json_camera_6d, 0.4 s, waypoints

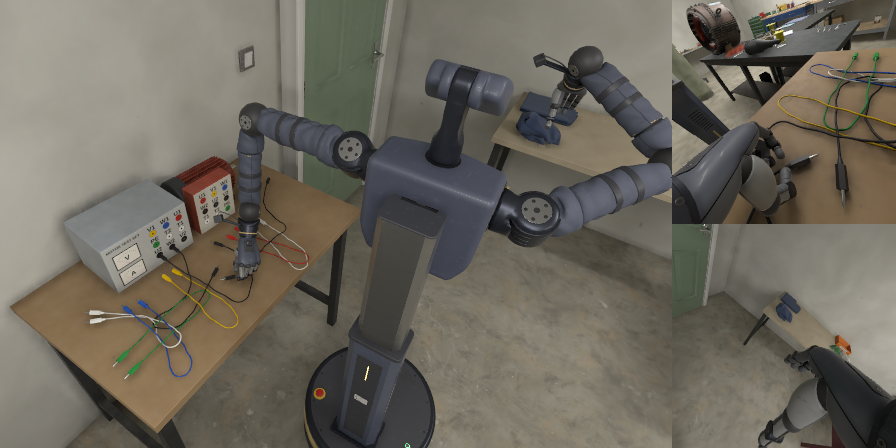R 625 -312 1206, -7 73 68, 49 -57 66, 96, tips 15 -12 123, 21 106 124, 4 106 125, -13 107 122, -28 104 102. L -332 171 1394, -37 76 53, -36 -65 67, 6, tips 18 -32 106, 18 -62 107, 6 -44 74, -10 -40 66, -22 -39 60. Base. Camera 1107, 7 -73 -68
{"right": {"position": [0.625, -0.312, 1.206], "rotation": [-0.868, -0.378, 0.321, 0.491, -0.568, 0.660], "gripper": 0.096, "thumb": [0.015, -0.012, 0.123], "index": [0.021, 0.106, 0.124], "middle": [0.004, 0.106, 0.125], "ring": [-0.013, 0.107, 0.122], "little": [-0.028, 0.104, 0.102]}, "left": {"position": [-0.332, 0.171, 1.394], "rotation": [-0.854, -0.059, -0.516, -0.360, -0.650, 0.669], "gripper": 0.006, "thumb": [0.018, -0.032, 0.106], "index": [0.018, -0.062, 0.107], "middle": [0.006, -0.044, 0.074], "ring": [-0.010, -0.040, 0.066], "little": [-0.022, -0.039, 0.060]}, "base": [0.000, 0.000, 0.000]}

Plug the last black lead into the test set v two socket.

{"right": {"position": [0.625, -0.312, 1.206], "rotation": [-0.868, -0.378, 0.321, 0.491, -0.568, 0.660], "gripper": 0.096, "thumb": [0.015, -0.012, 0.123], "index": [0.021, 0.106, 0.124], "middle": [0.004, 0.106, 0.125], "ring": [-0.013, 0.107, 0.122], "little": [-0.028, 0.104, 0.102]}, "left": {"position": [-0.336, 0.185, 1.404], "rotation": [-0.855, -0.063, -0.515, -0.352, -0.658, 0.665], "gripper": 0.006, "thumb": [0.018, -0.032, 0.106], "index": [0.018, -0.062, 0.107], "middle": [0.006, -0.043, 0.074], "ring": [-0.010, -0.040, 0.066], "little": [-0.021, -0.039, 0.059]}, "base": [0.000, 0.000, 0.000]}
